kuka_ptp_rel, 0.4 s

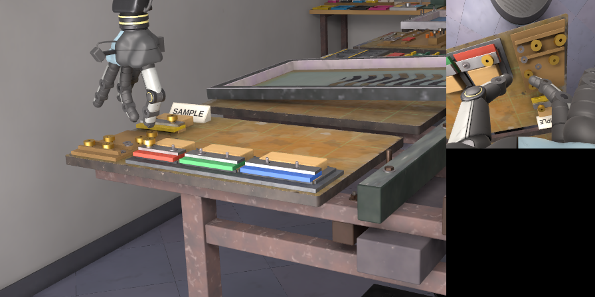R joints -6 22 24 133 -16 27 -73, 463 214 78, -1 2 -100, -42 91 3, 33, tips 0 -29 176, 30 122 159, 0 27 178, -30 124 158. Torso joints 588. Base. Camera 295 -1281 431, 21 94 -28, 97 -24 -6

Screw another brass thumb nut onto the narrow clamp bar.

PTP_REL {A1 5.71, A2 4.57, A3 9.38, A4 -1.24, A5 -12.53, A6 1.93, A7 -31.43}
GRIP(32.8)
